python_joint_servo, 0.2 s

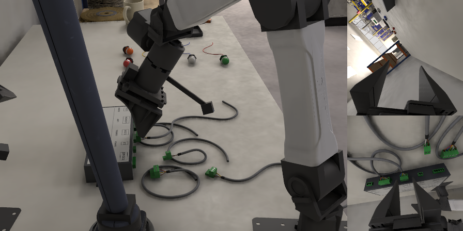R joints 46 16 105 38 65 -47, 301 13 899, -8 53 -84, -99 -14 1, 35. L joints -36 -82 169 23 51 28, 268 300 960, 96 -7 -27, -12 76 -63, 75. Camera -453 -134 1346, 87 9 -48, 9 -100 -3
right.servo_j([0.804, 0.275, 1.835, 0.662, 1.129, -0.819])
right.gripper.move(0.035)
left.servo_j([-0.634, -1.437, 2.953, 0.409, 0.892, 0.491])
left.gripper.move(0.075)

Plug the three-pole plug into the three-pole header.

right.servo_j([0.804, 0.146, 1.891, 0.678, 1.160, -0.761])
